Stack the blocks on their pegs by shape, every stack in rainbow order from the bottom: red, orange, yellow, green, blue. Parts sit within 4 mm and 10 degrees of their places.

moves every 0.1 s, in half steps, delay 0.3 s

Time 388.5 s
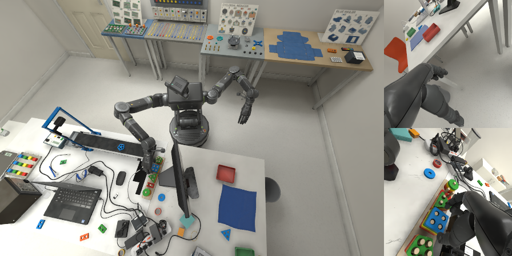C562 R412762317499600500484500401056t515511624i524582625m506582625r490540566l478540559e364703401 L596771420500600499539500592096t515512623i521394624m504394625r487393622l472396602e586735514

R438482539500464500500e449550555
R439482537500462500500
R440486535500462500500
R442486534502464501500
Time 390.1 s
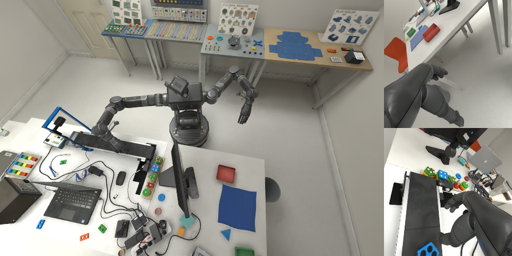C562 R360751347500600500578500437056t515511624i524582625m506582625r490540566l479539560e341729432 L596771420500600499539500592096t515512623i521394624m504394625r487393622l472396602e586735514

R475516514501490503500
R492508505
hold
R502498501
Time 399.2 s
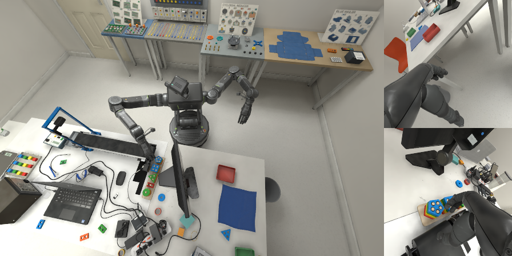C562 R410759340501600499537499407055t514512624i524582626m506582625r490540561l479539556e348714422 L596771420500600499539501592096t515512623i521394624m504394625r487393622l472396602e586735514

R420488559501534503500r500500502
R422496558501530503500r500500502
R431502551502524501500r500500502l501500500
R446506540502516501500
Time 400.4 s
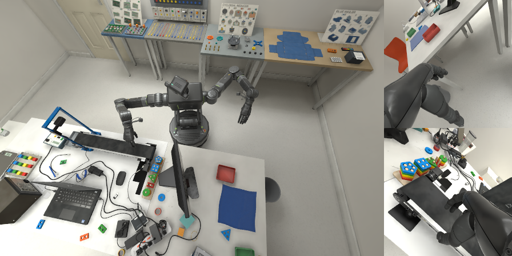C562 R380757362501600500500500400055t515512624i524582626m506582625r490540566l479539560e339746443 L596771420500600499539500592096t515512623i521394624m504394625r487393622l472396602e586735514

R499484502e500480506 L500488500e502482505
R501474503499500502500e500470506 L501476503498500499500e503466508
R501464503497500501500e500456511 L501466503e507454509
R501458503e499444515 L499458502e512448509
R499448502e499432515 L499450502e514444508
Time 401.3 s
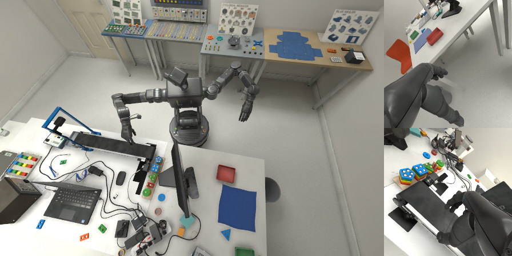C562 R380745363500600499500499400055t515512624i524582626m506582625r490540566l479539560e339728446 L596759420500600498539501592096t515512623i521394624m504394625r487393622l472396602e589719516

R501462498e501438515 L501460498e511456506
R501466498e501442515 L501466498e511458506
R501468498e501440515 L501466498e511458506
R501464498e501436515 L501464498e511458504
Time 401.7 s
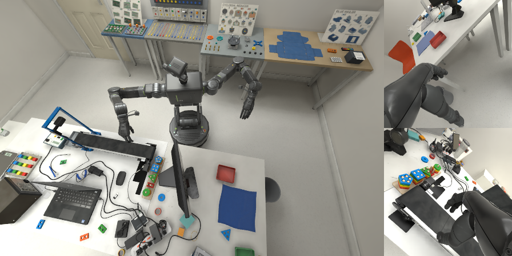C562 R380735363500600499500499400055t515512624i524582626m506582625r490540566l479539560e339714449 L596749420500600499539501592096t515512623i521394624m504394625r487393622l472396602e592710517

R499458497e503430514 L501460498e509454504
R499464497e501436513 L499464497e509458504
R501466498e502436511 L499464497e509458504
R501462498e504430512 L501460498e509454504
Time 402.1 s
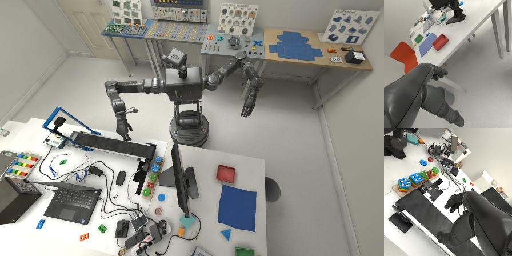C562 R380728363500600499500499400055t515512624i524582626m506582625r490540566l479539560e339699452 L596743420500600499539501592096t515512623i521394624m504394625r487393622l472396602e594700517

R499462497e504428512 L501462498e507452503
R499466497e505434510 L499464497e507456503
R500464496e505434508 L499462497e507456503
R501460496e506432507 L501460496e508454501
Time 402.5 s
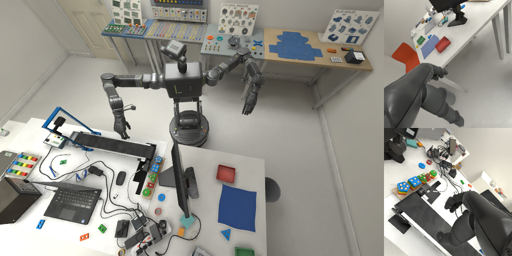C562 R380719363500600499500499400055t515512624i524582626m506582625r490540566l479539560e340684454 L596733420500600498539501592096t515512623i521394624m504394625r487393622l472396602e596690518

R501462498e506434507 L501460498e506452500
R499462497e507436505 L499460497e506452502
R500460496e507436505 L499460497e506450500
R500462496e506436502 L500460496e506450500
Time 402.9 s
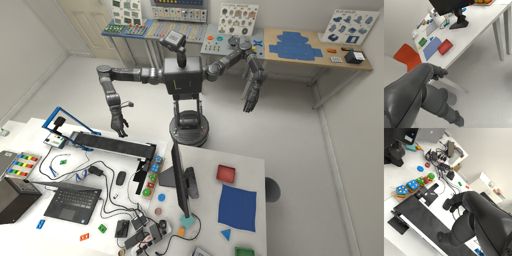C562 R380712363500600499500499400055t515512624i524582626m506582625r490540566l479539560e342670456 L596726420500600499539501592096t515512623i521394624m504394625r487393622l472396602e598681518

R501464496e506438502 L501462496502500501500e506446500
R501468496502500501500e506440502 L501468498e504446500
R499480497e504458500 L499480497e502460501
R499490497e502478501 L499488497e500476500
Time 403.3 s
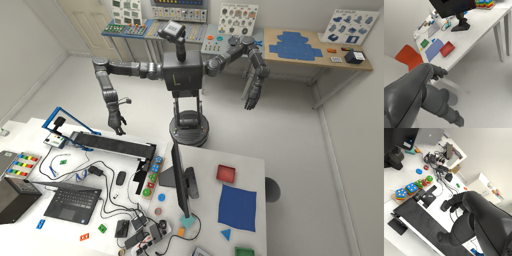C562 R380703362500600499500499400055t515512624i524582626m506582625r490540566l479539560e343655457 L596717420500600499539501592096t515512623i521394624m504394625r487393622l472396602e600669518

Re501494503 Le500490500
hold
hold
hold
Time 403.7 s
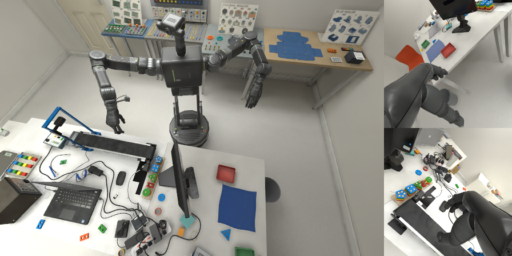C562 R380700362500600500500500400055t515512624i524582626m506582625r490540566l479539560e344649456 L596714420500600499539501592096t515512623i521394624m504394625r487393622l472396602e600663518

hold
B500496503
B500486510
B501472521
B502458530
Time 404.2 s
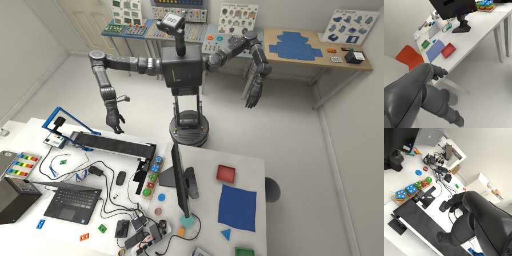C562 R380700362500600500500500400055t515512624i524582626m506582625r490540566l479539560e343649456 L596714420500600499539501592096t515512623i521394624m504394625r487393622l472396602e599663518

B502449536
B502446538
B502451536
B502458531
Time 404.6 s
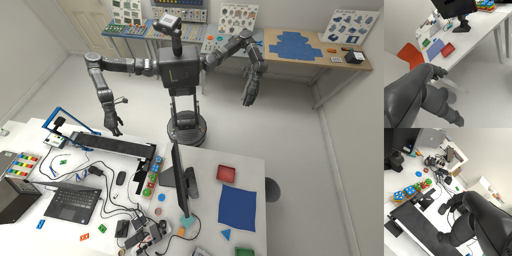C562 R375700355499600500507500400055t515512624i524582626m506582625r490540566l479539560e329650444 L587714427500600499532501595096t515512623i521394624m504394625r487393622l472396602e579663526

B501470522
B500485511
B500494505
B500492507
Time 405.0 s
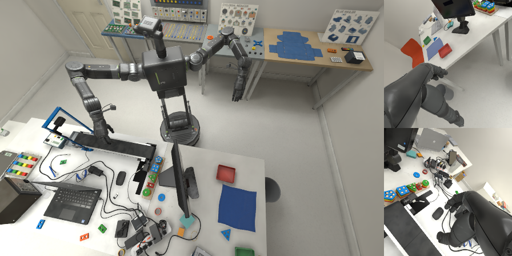C562 R366701343500600500516500401055t515512624i524582626m506582625r490540566l479539560e315649429 L569713436501600499523500597096t515512623i521394624m504394625r487393622l472396602e556663534

B500484516
B500475524
B500466531
L489494494 B501459537
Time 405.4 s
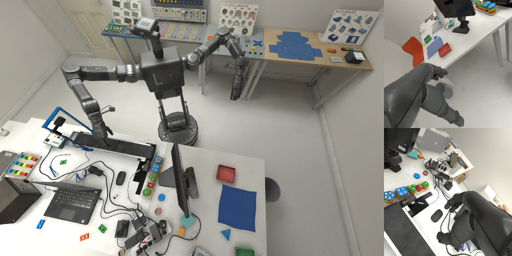C562 R368699341499600499519500402055t515512624i524582626m506582625r490540566l479539560e312649424 L568715439499600499520501598096t515512623i521394624m504394625r487393622l472396602e550663536

B502453543
B502447549
B502443554
B502440556
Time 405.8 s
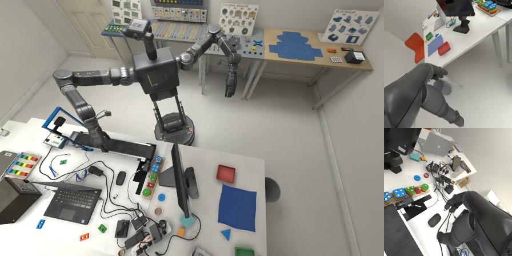C562 R364700330500600500528500404055t515512624i524582626m506582625r490540566l479539560e301650407 L554714448500600499510501599096t515512623i521394624m504394625r487393622l472396602e526663543

B503436559
B503435561
B503434562
B503434561
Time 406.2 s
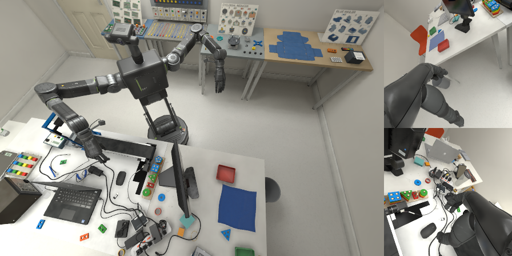C562 R365700313500600500544500410055t515512624i524582626m506582625r490540566l479539560e290649377 L533714460500600499494501600096t515512623i521394624m504394625r487393622l472396602e489663549

B503436560
B503440556
B503443554
B502448549
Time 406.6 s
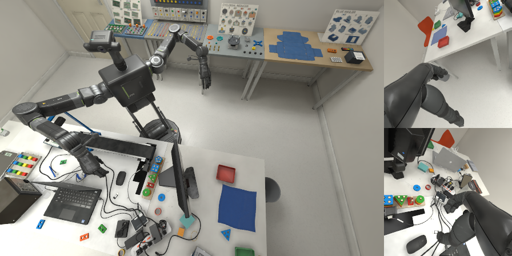C562 R368700293500600500559500420055t515512624i524582626m506582625r490540566l479539560e283649343 L507714468501600499476501597096t515512623i521394624m504394625r487393622l472396602e447663548

B501452544
B501459537
B501466531
B501474525
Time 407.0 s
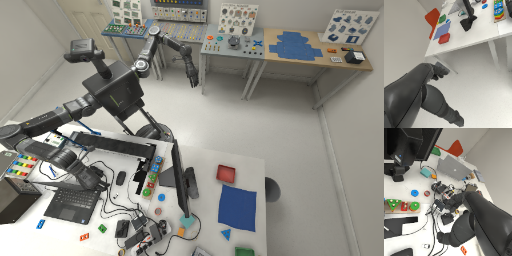C562 R374700275500600500572500431055t515512624i524582626m506582625r490540566l479539560e282649314 L481714472501600500460501591096t515512623i521394624m504394625r487393622l472396602e413663542

B500483517
B500491509
hold
hold
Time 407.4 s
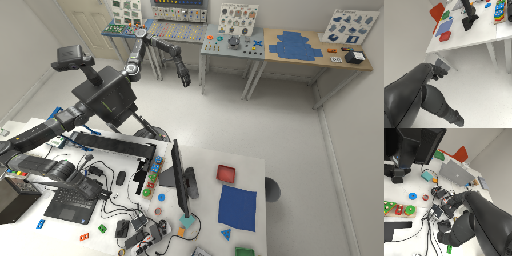C562 R378700268500600500577500436055t515512624i524582626m506582625r490540566l479539560e283649299 L470714472501600500453501588096t515512623i521394624m504394625r487393622l472396602e397663537

hold
hold
hold
R507504520500502500500t500503500i499497500m501497500
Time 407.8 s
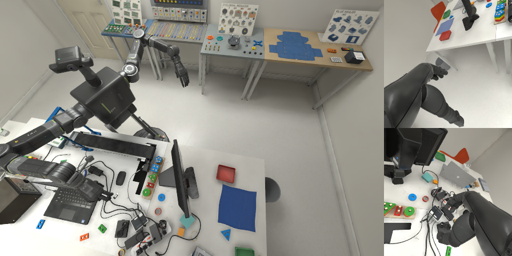C562 R379700268500600500578500437055t515512624i524582626m506582625r490540566l479539560e283649299 L469714473501600499452501588096t515512623i521394624m504394625r487393622l472396602e395663537

R512510547502504501500t500502500i499499500m500499500
R496532561502506501500t500508499i499496499m500496499r500500499l500500499
R477552555500508500500t499500500i500499500m500499500r500499500l500501500
R469552531500508500500t500505500i500497500m500496500r500500499l500500499
